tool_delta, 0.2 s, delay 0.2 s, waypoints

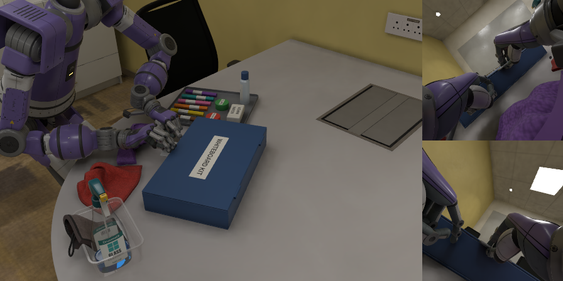R -160 771 1114, 83 48 -28, 45 -88 -14, 2, tips 16 36 123, 20 53 125, 4 54 124, -12 51 120. L -160 833 1233, 41 83 -39, -59 56 57, 0, tips 32 -78 94, 29 -107 121, 6 -40 64, -10 -38 59. Base. Camera 847, -2 56 83, 100 4 0

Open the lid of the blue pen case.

R500507494503501501498t503536481i500480490m501492496r501493497 L498497501500499499500t500500500i498491497m500500500r500499500 B500500500
